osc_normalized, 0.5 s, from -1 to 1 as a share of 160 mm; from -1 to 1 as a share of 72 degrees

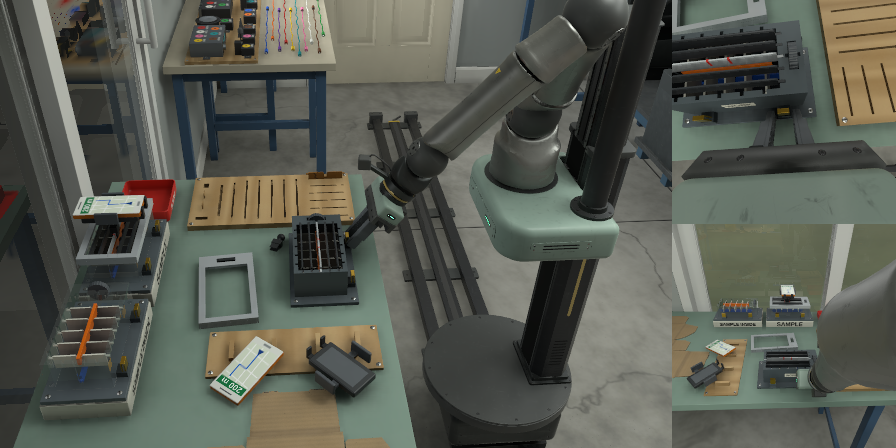R 449 218 879, 60 0 -80, -1 -100 0, 24. Base. Camera 571 1276 1674, -7 -81 -58, -100 8 1

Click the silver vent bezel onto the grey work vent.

[-0.085, 0.001, 0.173, 0.000, 0.007, 0.003, 0.51, 0.000, 0.000, 0.000]
